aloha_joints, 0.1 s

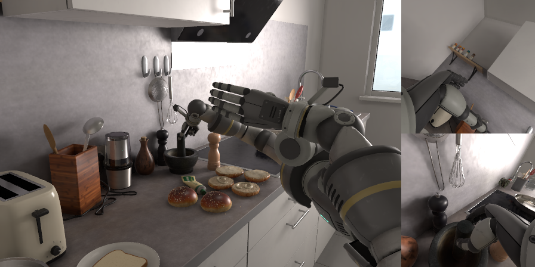R joints 17 88 47 91 42 -102 108, 571 -688 1066, 45 -21 -87, -42 -91 0, 30, tips 14 17 105, 20 60 105, 5 60 105, -9 36 47, -18 35 43. L joints 138 61 -43 135 -119 53 -43, 540 85 1356, 27 -96 4, -92 -27 -28, 81, tips 13 10 103, 18 -89 104, 3 -90 105, -11 -90 102, -24 -88 86. Torso joints 104. Camera 714 713 1443, -15 -96 -25, -99 16 0
[2.406, 1.072, -0.743, 2.355, -2.084, 0.917, -0.749, 1.00, 0.013, 0.010, 0.103, 0.018, -0.089, 0.104, 0.003, -0.090, 0.105, -0.011, -0.090, 0.102, -0.024, -0.088, 0.086, 0.288, 1.544, 0.814, 1.587, 0.734, -1.787, 1.888, 0.37, 0.014, 0.017, 0.105, 0.020, 0.060, 0.105, 0.005, 0.060, 0.105, -0.009, 0.036, 0.047, -0.018, 0.035, 0.043, 0.104]

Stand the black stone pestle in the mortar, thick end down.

[2.406, 1.073, -0.743, 2.356, -2.083, 0.916, -0.749, 1.00, 0.013, 0.010, 0.103, 0.018, -0.089, 0.104, 0.003, -0.090, 0.105, -0.011, -0.090, 0.102, -0.024, -0.088, 0.086, 0.289, 1.543, 0.815, 1.587, 0.735, -1.788, 1.888, 0.37, 0.013, 0.018, 0.104, 0.021, 0.061, 0.105, 0.006, 0.060, 0.105, -0.009, 0.035, 0.047, -0.018, 0.035, 0.043, 0.104]
